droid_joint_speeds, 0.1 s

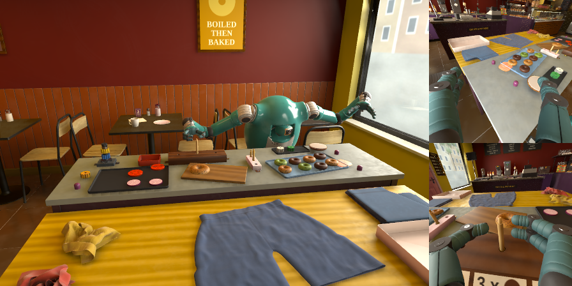R joints -13 40 75 110 -65 55 -133, 333 -619 995, 99 10 -13, 10 -99 -1, 34, tips 0 -27 129, 12 25 131, -12 24 130. L joints -11 60 82 118 -50 75 -120, 341 435 1089, 72 -61 -32, -64 -77 1, 126, tips 0 75 145, 12 -74 147, -12 -74 147. Torso joints 370. Base. Camera 1901 -803 1514, -93 17 -33, 19 98 0

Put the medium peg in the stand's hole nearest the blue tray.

[-0.22, 0.17, 0.23, 0.01, 0.04, 0.11, 0.25, 0.73, 0.000, 0.011, 0.002, 0.000, 0.000, 0.000, 0.000, 0.000, 0.000, 0.00, 0.00, 0.00, 0.00, 0.00, 0.00, 0.00, 0.00, 0.000, 0.000, 0.000, 0.000, 0.000, 0.000, 0.000, 0.000, 0.000, 0.000, 0.000, 0.000, 0.00]
